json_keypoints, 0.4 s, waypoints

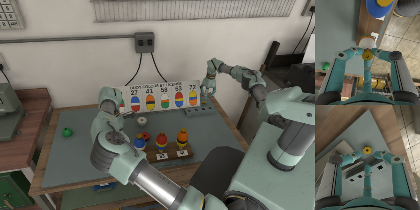R 492 -637 84, 0 0 -100, -97 25 0, 38, tips 0 -27 147, 23 13 147, -23 14 147. L 609 84 190, 0 1 -100, -100 -5 0, 22, tips 0 18 146, 16 -10 146, -17 -10 146. Base. Camera 104 456 890, 46 -62 -63, -79 -61 3
{"right": {"points": [492.2, -637.6, 203.5, 520.2, -644.2, 83.5, 464.5, -629.8, 83.5], "thumb": [0.0, -27.0, 146.7], "index": [22.8, 13.4, 146.8], "middle": [-23.2, 13.5, 146.5]}, "left": {"points": [609.4, 83.9, 310.3, 588.5, 83.5, 190.3, 630.3, 85.5, 190.3], "thumb": [0.0, 18.3, 145.9], "index": [16.2, -9.7, 145.6], "middle": [-16.7, -10.2, 146.0]}, "base": [0.0, 0.0, 0.000]}

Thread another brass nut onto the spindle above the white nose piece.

{"right": {"points": [491.1, -636.1, 201.4, 520.3, -643.4, 81.7, 464.2, -629.3, 81.1], "thumb": [0.0, -26.6, 146.9], "index": [23.1, 13.6, 146.9], "middle": [-23.3, 13.9, 147.2]}, "left": {"points": [609.3, 84.0, 308.4, 596.1, 84.0, 188.4, 622.2, 85.2, 188.4], "thumb": [-1.0, 6.3, 140.4], "index": [1.4, -0.2, 137.5], "middle": [-0.6, -1.2, 137.9]}, "base": [0.0, -0.1, 0.001]}
